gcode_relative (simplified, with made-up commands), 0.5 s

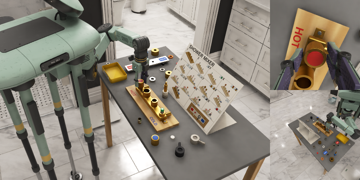R 475 -160 83, 0 0 -100, 100 0 0, 46. Base. Camera -396 -980 1022, 55 54 -64, 70 -71 0

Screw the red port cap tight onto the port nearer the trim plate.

G91 G1 X0.5 Y-0.3 Z0.4 A0.0 B0.2 C53.6 S46.4
